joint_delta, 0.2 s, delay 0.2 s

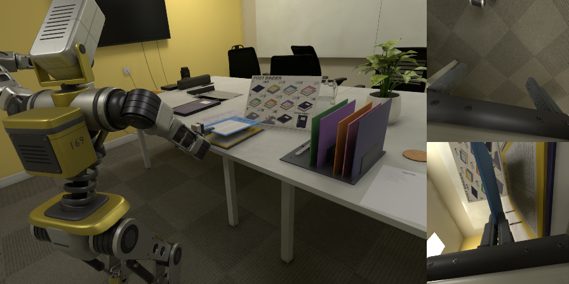R joints 42 13 -65 62 -46 -71 12, 649 -192 68, 88 -47 -7, -7 3 -100, 4. L joints -22 124 29 116 120 -79 38, 364 301 274, 0 0 -100, 0 100 0, 110. Torso joints 368. Base. Camera -517 -634 548, 86 32 -40, 31 -95 -10

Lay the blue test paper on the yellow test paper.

R498492497481487499519496 L500500500500500500500500 B500500500
